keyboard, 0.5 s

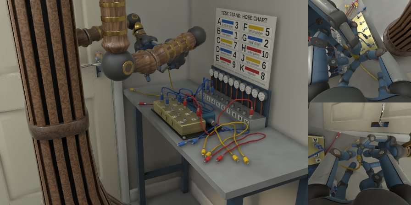R 22 406 1497, -51 56 66, 32 -59 74, 38, tips 0 -29 179, 30 0 179, 0 29 179, -29 0 179. L 6 433 1518, 43 71 -56, -79 0 -61, 0, tips 0 9 163, 115 0 177, 0 -9 162, -115 0 177. Camera 1485, -1 38 93, 100 3 0

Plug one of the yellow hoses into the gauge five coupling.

R> a2 f4 w3 x19 thumb 0 8 0 index -8 0 0 middle 0 -9 0 ring 7 0 0 L> middle 1 -1 1
